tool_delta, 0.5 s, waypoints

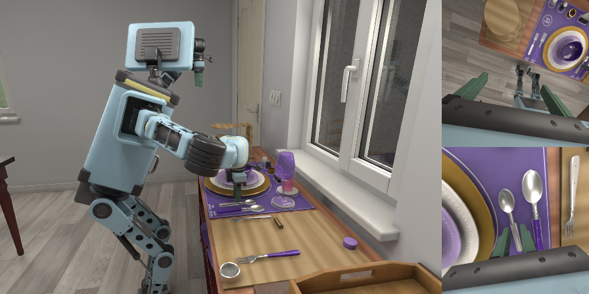R 62 486 898, 0 100 0, 16 0 -99, 21. L -126 54 1419, 0 100 0, 28 0 -96, 110. Base. Camera 524, 0 29 96, 100 1 0

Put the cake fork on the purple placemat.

R536620485501500502500 L500500500 B500500500
